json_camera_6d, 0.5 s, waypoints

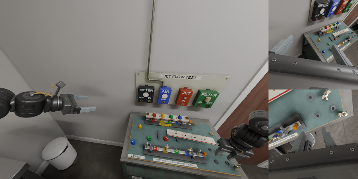R 497 371 501, -1 84 55, 94 19 -28, 47. L -245 73 486, 65 9 75, 67 40 -63, 110. Base. Camera 714, 0 -84 -55
{"right": {"position": [0.497, 0.371, 0.501], "rotation": [0.340, -0.512, 0.789, 0.940, 0.194, -0.280], "gripper": 0.047}, "left": {"position": [-0.245, 0.073, 0.486], "rotation": [0.356, -0.913, -0.198, 0.667, 0.397, -0.630], "gripper": 0.110}, "base": [0.000, 0.000, 0.000]}

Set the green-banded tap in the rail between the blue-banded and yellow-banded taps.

{"right": {"position": [0.602, 0.404, 0.496], "rotation": [0.361, -0.510, 0.781, 0.933, 0.198, -0.302], "gripper": 0.047}, "left": {"position": [-0.245, 0.073, 0.486], "rotation": [0.355, -0.913, -0.198, 0.668, 0.396, -0.630], "gripper": 0.110}, "base": [0.000, 0.000, 0.000]}
